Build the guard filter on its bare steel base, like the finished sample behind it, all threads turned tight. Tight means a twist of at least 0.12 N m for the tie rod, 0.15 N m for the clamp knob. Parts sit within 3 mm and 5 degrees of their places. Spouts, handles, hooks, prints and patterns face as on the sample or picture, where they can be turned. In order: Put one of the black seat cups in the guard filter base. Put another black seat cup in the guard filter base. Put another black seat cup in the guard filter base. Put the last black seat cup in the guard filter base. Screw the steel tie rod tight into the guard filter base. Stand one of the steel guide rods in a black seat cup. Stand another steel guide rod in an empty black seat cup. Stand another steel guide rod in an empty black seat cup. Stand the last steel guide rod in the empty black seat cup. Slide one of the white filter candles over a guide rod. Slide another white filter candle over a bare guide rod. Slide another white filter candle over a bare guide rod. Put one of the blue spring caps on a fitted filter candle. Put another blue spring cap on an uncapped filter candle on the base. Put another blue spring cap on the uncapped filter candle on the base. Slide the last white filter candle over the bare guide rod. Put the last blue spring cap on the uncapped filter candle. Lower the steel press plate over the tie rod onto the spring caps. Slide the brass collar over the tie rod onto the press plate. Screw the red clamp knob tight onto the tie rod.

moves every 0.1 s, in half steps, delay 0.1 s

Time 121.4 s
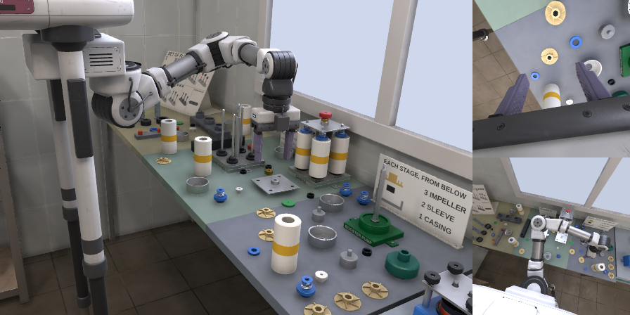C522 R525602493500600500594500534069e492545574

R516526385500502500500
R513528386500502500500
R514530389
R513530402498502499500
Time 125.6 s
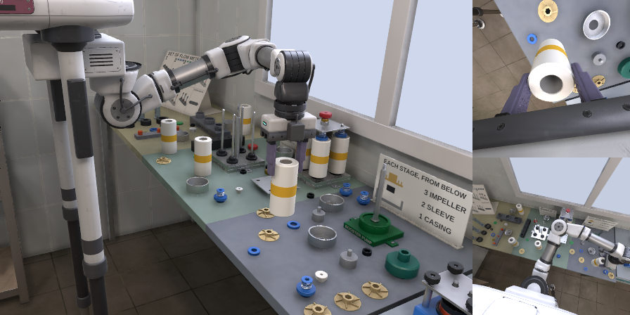C522 R528594474500600499595500532057e501546560

R486456609e449492588
R486460609e445494586
R485462610e440498583
R486466611e431490579
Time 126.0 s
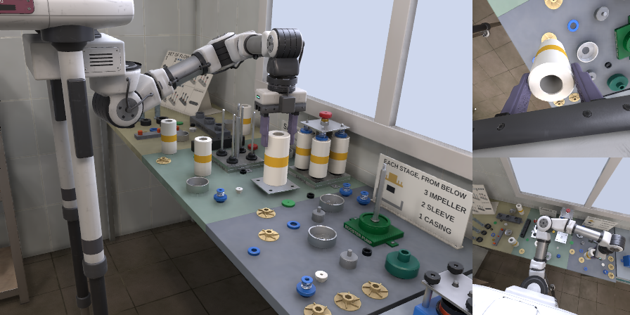C522 R525586495500600500595500532057e490545577

R485468610e424488575
R485468610
R485470610
R485470613
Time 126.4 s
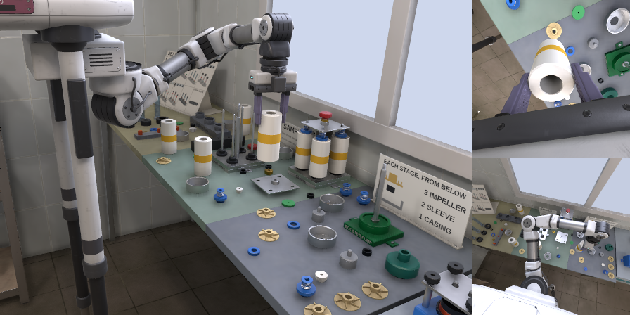C522 R522580518500600500595500532057e475544591

R485472613
R485474613501500498500e421502548
R485476613e418496541
R485476613e409478532
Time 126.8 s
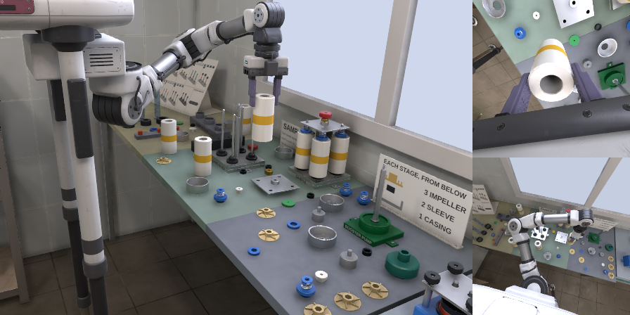C522 R519574540501600500595500532057e459545602

R485476613e417484525
R485476613e427492521
R487478614e428488515
R487480614e432486511
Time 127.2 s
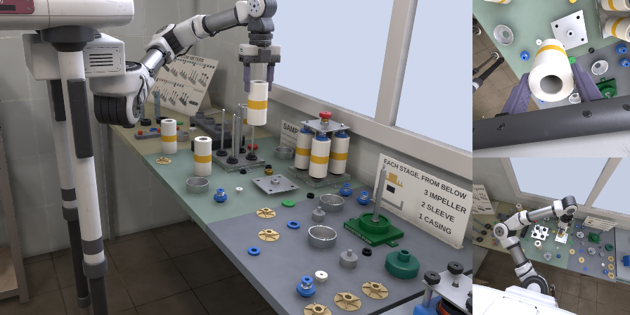C522 R516570563500600499595500532057e443543606

R484480615
R484482615e447492505
R484484615e448484499
R484486615503500499500e459490500
